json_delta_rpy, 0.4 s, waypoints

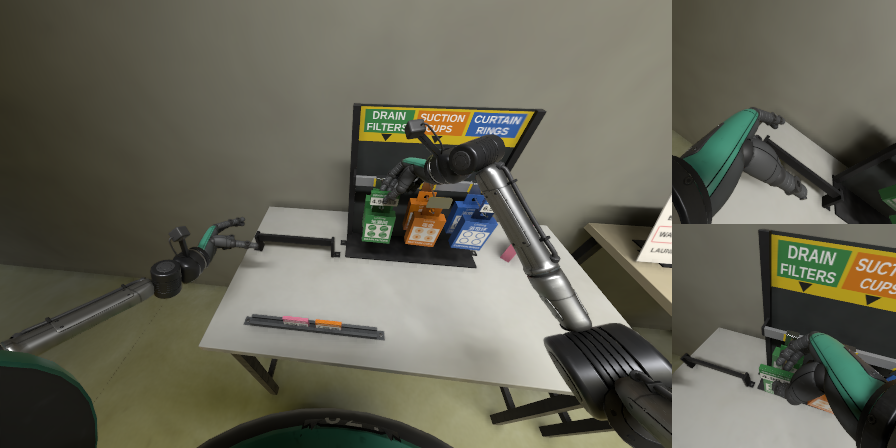R 548 -72 326, 2 51 -86, 100 -4 0, 23, tips 14 28 125, 24 66 125, 6 65 126, -10 41 61, -22 39 56. L 509 309 188, 60 -71 -38, -76 -65 1, 96, tips 15 12 123, 24 -105 125, 6 -107 125, -10 -40 66, -21 -39 59. Base. Head 6 43. Camera 86 8 652, 72 7 -69, 10 -100 0

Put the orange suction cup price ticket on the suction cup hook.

{"right": {"position": {"x": -4.3, "y": -4.5, "z": 17.6}, "thumb": {"thumb_x": 0.9, "thumb_y": 0.2, "thumb_z": 0.0}, "index": {"index_x": 0.0, "index_y": 0.4, "index_z": 0.1}, "middle": {"middle_x": 0.0, "middle_y": 0.1, "middle_z": 0.0}, "ring": {"ring_x": 0.0, "ring_y": -0.2, "ring_z": 3.6}, "little": {"little_x": 0.8, "little_y": -0.1, "little_z": 2.8}}, "left": {"thumb": {"thumb_x": 0.1, "thumb_y": -0.2, "thumb_z": 0.2}, "index": {"index_x": 0.0, "index_y": -0.2, "index_z": 0.1}, "middle": {"middle_x": -0.1, "middle_y": 0.0, "middle_z": 0.0}, "ring": {"ring_x": 0.0, "ring_y": -0.1, "ring_z": 0.0}, "little": {"little_x": 0.2, "little_y": 0.1, "little_z": 0.0}}, "base": {"forward": 0.0, "left": -0.1, "turn_left": 0.0}}
